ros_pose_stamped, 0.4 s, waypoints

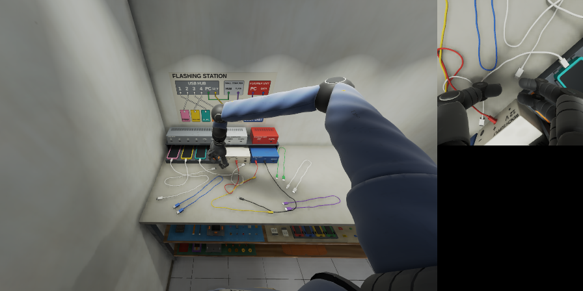R 766 -106 76, 7 3 -100, 84 54 7, 28, tips 0 -26 159, 15 24 160, -15 24 160. Base. Camera 142 -18 758, 75 -11 -65, -15 -99 0
pose: {position: {x: 0.7661, y: -0.1061, z: 0.0756}, orientation: {x: 0.477, y: 0.878, z: 0.031, w: 0.021}}
gripper: {position: 0.0281}
thumb: {thumb_x: 0.0000, thumb_y: -0.0262, thumb_z: 0.1587}
index: {index_x: 0.0152, index_y: 0.0244, index_z: 0.1602}
middle: {middle_x: -0.0152, middle_y: 0.0244, middle_z: 0.1600}
base: {forward: 0.0000, left: 0.0000, turn_left: 0.000}

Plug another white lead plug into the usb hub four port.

pose: {position: {x: 0.7755, y: -0.0595, z: 0.0471}, orientation: {x: 0.547, y: 0.836, z: 0.041, w: 0.026}}
thumb: {thumb_x: 0.0000, thumb_y: -0.0255, thumb_z: 0.1587}
index: {index_x: 0.0152, index_y: 0.0240, index_z: 0.1601}
middle: {middle_x: -0.0152, middle_y: 0.0240, middle_z: 0.1600}
